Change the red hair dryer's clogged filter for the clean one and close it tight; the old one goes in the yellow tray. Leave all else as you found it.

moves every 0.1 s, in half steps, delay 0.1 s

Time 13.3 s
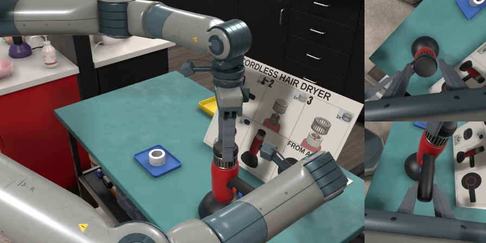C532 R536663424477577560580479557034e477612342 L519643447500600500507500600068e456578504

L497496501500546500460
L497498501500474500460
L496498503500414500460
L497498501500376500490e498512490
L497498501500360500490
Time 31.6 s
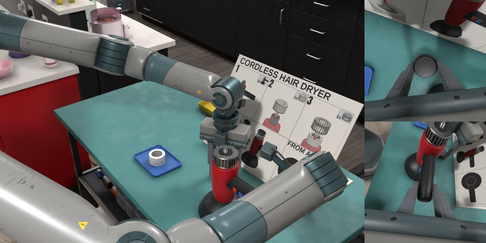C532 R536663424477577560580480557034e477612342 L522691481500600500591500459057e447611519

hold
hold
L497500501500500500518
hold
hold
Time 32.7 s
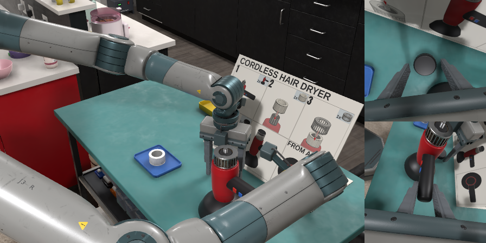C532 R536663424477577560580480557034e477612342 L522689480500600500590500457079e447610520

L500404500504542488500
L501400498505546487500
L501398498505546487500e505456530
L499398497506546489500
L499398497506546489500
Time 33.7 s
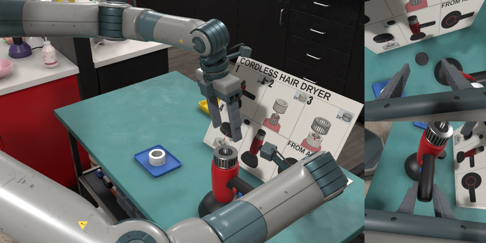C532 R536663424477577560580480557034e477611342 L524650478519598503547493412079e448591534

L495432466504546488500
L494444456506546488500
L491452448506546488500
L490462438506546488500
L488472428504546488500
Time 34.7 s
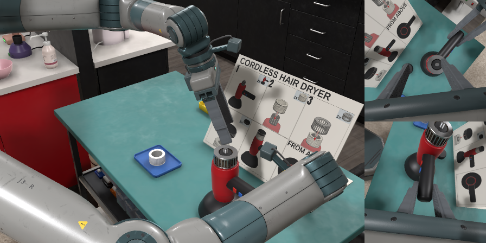C532 R536663424477577560580480557034e477611342 L521636453534594493483498401079e450583529

L490510463502518496500
hold
L496500495
hold
hold
L499512502498500499494
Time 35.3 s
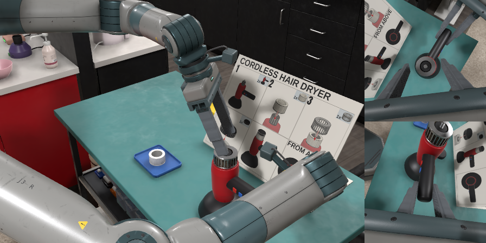C532 R536663424477577560580480557034e477611342 L520637447535593490473500404079e451584525

L499528502
L499542502
L497548501
L497548501
L497544501
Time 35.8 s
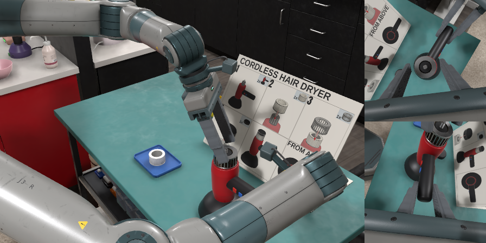C532 R536663424477577560580480557034e477611342 L520644447535593489473499404073e451587526

L496530503
hold
hold
L497500501501500498460
L497498501501500498460
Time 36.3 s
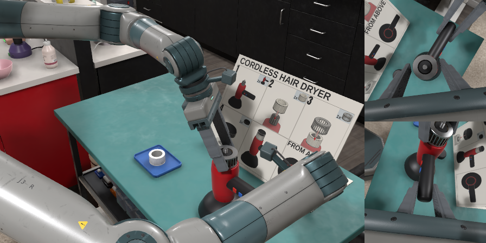C532 R536663424477577560580480557034e477611342 L520649447536593489473500404073e450591526

L497498501500500500460
L497498501500500500490
L497498501500500500490
L497498501500500500490
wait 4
L497484501
L497470501
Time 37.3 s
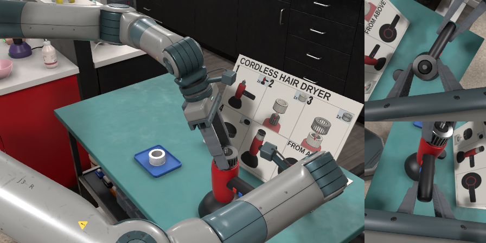C532 R536663424477577560580480557034e477611342 L520649447536593490473500404056e450591526

L497444501
L493428505
L468428522
L439440543500498500500
L413468563500496500500
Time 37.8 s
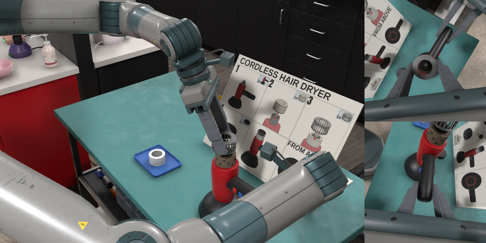C532 R536663424477577560580480557034e477611342 L518638448536593490473500404056e451585527

L398498575
L396534574499496502500
L404566567501496503500
L422596554501496503500
L443616540501496503500
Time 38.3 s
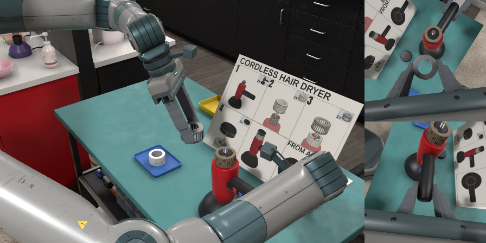C532 R536663424477577560580480557034e477611342 L499642462537593491475500403056e443588545

L462630525500496500500
L477636513500496500500
L485638508500496500500
L490636506500496500500
L492622507e476570494
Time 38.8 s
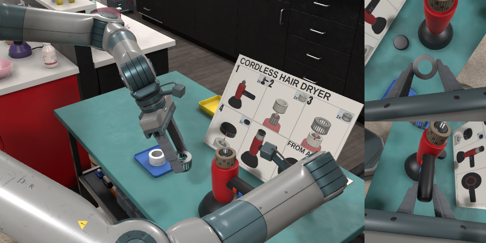C532 R536663424477577560580480557034e477611342 L493669466536593492478500402056e437604549

L493602505e480554494
L494566503499498497500
hold
hold
L497502501
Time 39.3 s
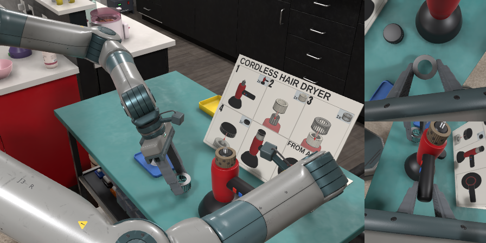C532 R536663424477577560580480557034e477611342 L493685466537593492480500402056e433615548

hold
hold
hold
L497512501
L499524502
L497530501
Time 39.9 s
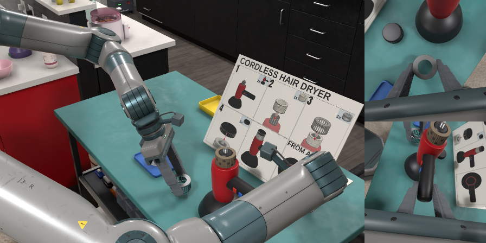C532 R536663424477577560580480557034e477611342 L493687466537593492480500402056e433616548

L499524502
L497514501
hold
hold
hold
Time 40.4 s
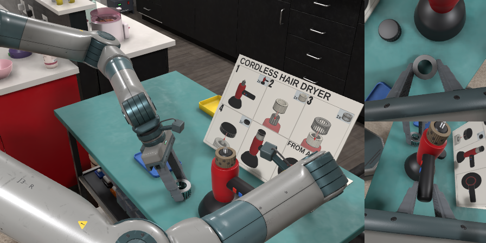C532 R536663424477577560580480557034e477611342 L493691466537593492480500402056e432618548

L497500501500500500518
hold
hold
L499498502
L499494502
L499486502
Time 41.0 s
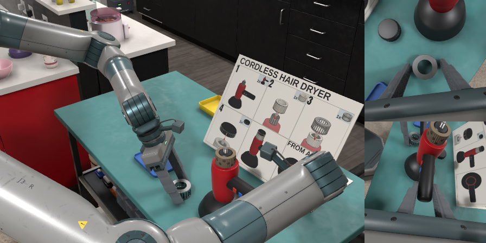C532 R536663424477577560580480557034e477611342 L493691466537593492480500402074e432618548

L497468501500500500497
L497432501
L500396500500502500500
L504370497499504497500e527426509
L505360494e530414507
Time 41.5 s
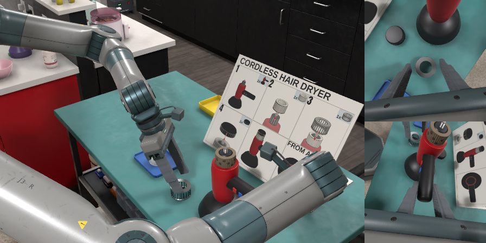C532 R536663424477577560580480557034e477611342 L493679466537593492480500402071e433614549

L508356493e529412504
L510356489500504500500
L517358484500504500500
L527364478499506497500
L549380462
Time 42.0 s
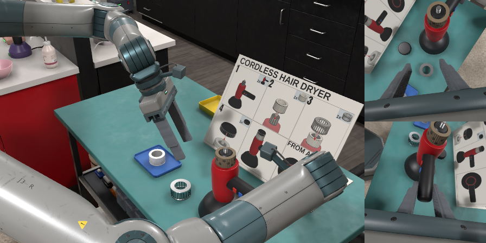C532 R536663424477577560580480557034e477612342 L496651464538592491477500403071e439597549

L570402449499506497500
L591436435
L599466428499504497500
L592492433499504497500
L573508446
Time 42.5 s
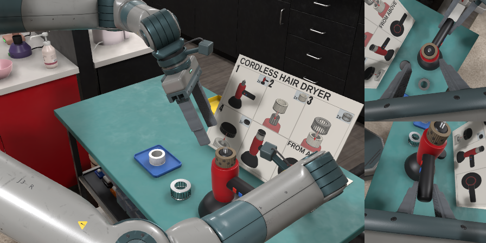C532 R536663424478577560580480556034e477612342 L512636452538592489474500404071e447585537

L546512468
L524508485
hold
L500500500
hold
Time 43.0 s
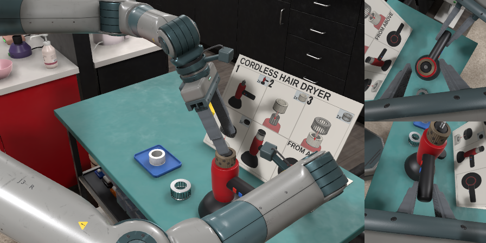C532 R536663424477577560580480557034e477611342 L520637447539592489473500404071e451585527

hold
L497514501500500500494
L497530501
L497544501
L497548501
L496546503
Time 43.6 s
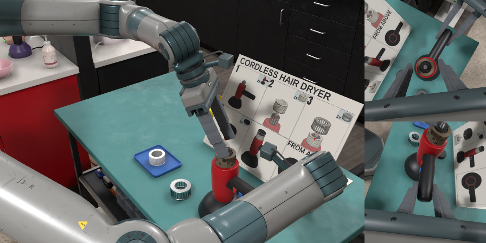C532 R536663424477577560580480557034e477611342 L520641447539592489473500404065e450588527

L496544503
L496530503
hold
L497504501
L497500501501500498460
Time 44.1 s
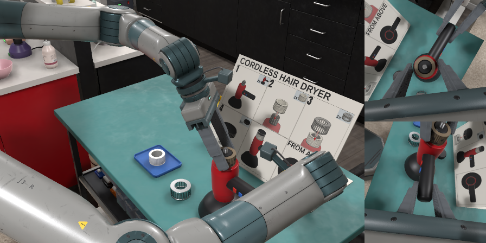C532 R536663424477577560580480557034e477611342 L520649447539592489473500404065e450592527

L497498501501500498460
L497498501500500500460
L497498501498500499490
L497498501498500499490
L496498503500500500490
